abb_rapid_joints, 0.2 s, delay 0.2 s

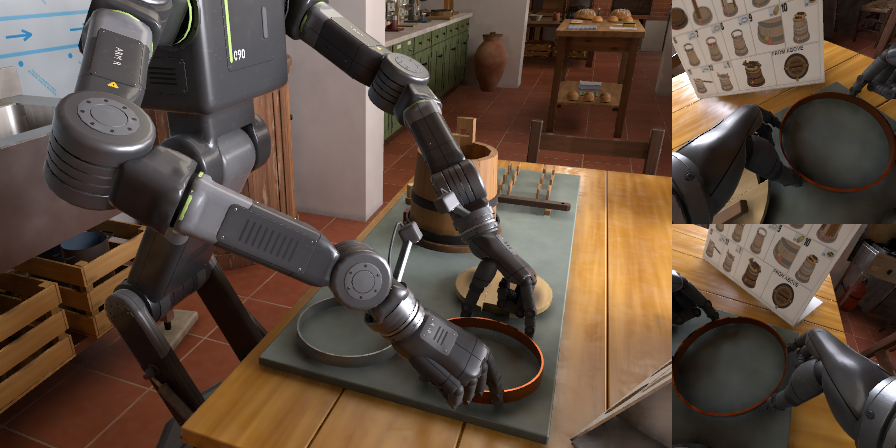R joints 55 55 -86 78 -123 21 -124, 541 -311 829, 5 37 -93, 99 -14 0, 55, tips 12 -1 125, 14 94 126, 6 43 68, -10 40 60, -21 40 54. L joints 62 -7 -94 44 43 -33 73, 562 -158 828, -5 -36 -93, -99 13 0, 57, tips 12 3 125, 13 -95 126, 6 -43 68, -10 -40 61, -21 -40 55. Torso joints 390. Base. Camera 634 -893 1315, -38 83 -41, 91 40 -2
T_ROB_R: MoveAbsJ [55.1,54.9,-86.3,78.3,-122.9,20.8,-123.9], vmax, fine, tool0;
T_ROB_R: g_MoveTo 54.8;
T_ROB_R: Set_thumb [11.8,-0.9,125.1];
T_ROB_R: Set_index [14.1,94.5,126.4];
T_ROB_R: Set_middle [6.2,43.3,68.2];
T_ROB_R: Set_ring [-9.9,40.0,60.3];
T_ROB_R: Set_little [-20.7,39.8,54.3];
T_ROB_L: MoveAbsJ [61.7,-6.7,-94.2,44.2,42.7,-32.9,73.5], vmax, fine, tool0;
T_ROB_L: g_MoveTo 56.9;
T_ROB_L: Set_thumb [11.7,2.7,125.2];
T_ROB_L: Set_index [13.4,-94.9,125.9];
T_ROB_L: Set_middle [6.3,-43.5,68.1];
T_ROB_L: Set_ring [-9.7,-39.9,60.9];
T_ROB_L: Set_little [-20.7,-40.1,54.7];
Set_torso [389.6];
Set_base [0.0,0.0,0.0];

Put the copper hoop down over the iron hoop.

T_ROB_R: MoveAbsJ [61.9,60.8,-84.4,89.1,-120.2,30.1,-123.4], vmax, fine, tool0;
T_ROB_R: g_MoveTo 39.8;
T_ROB_R: Set_thumb [16.1,7.7,126.5];
T_ROB_R: Set_index [15.6,85.9,127.8];
T_ROB_R: Set_middle [6.2,43.4,64.3];
T_ROB_R: Set_ring [-9.9,41.2,56.5];
T_ROB_R: Set_little [-20.8,39.8,51.8];
T_ROB_L: MoveAbsJ [69.2,-0.9,-92.7,59.7,44.8,-42.6,77.3], vmax, fine, tool0;
T_ROB_L: g_MoveTo 41.1;
T_ROB_L: Set_thumb [16.0,-5.6,127.2];
T_ROB_L: Set_index [15.5,-85.2,126.9];
T_ROB_L: Set_middle [6.3,-43.5,64.2];
T_ROB_L: Set_ring [-9.7,-40.8,57.1];
T_ROB_L: Set_little [-20.7,-39.9,53.1];
Set_torso [390.4];
